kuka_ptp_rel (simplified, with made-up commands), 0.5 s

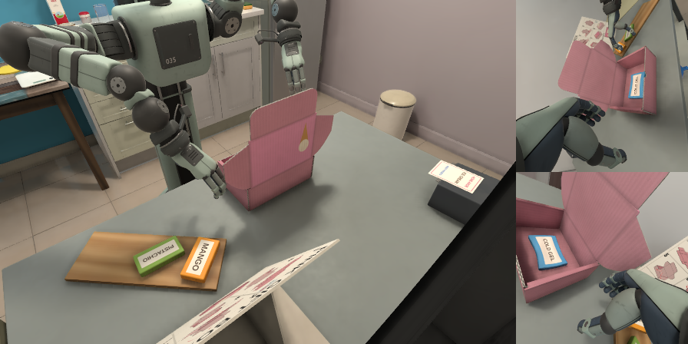R joints 114 41 57 92 41 -8 -51, 572 -178 913, -15 15 -98, 93 34 -10, 61, tips 13 5 105, 17 78 106, 3 78 106, -11 79 102. L joints 163 9 6 122 -4 -5 -39, 494 160 1021, 12 15 -98, -80 60 -1, 60, tips 12 -3 104, 18 -76 105, 4 -76 105, -11 -76 102. Torso joints 690. Base. Camera 1056 -390 1379, -61 45 -65, 61 79 -3

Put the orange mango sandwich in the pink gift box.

R: PTP_REL {A1 -6.63, A2 -8.29, A3 -7.24, A4 -30.50, A5 -11.17, A6 -19.31, A7 -24.36}
R: GRIP(61.9)
R: SET_thumb({thumb_x -0.2, thumb_y -2.8, thumb_z -0.3})
R: SET_index({index_x 0.0, index_y -1.2, index_z -0.4})
R: SET_middle({middle_x 0.0, middle_y -1.6, middle_z 0.0})
R: SET_ring({ring_x 0.0, ring_y -0.9, ring_z 0.0})
L: PTP_REL {A1 0.11, A2 -0.04, A3 0.04, A4 0.10, A5 0.02, A6 0.02, A7 0.06}
L: GRIP(60.3)
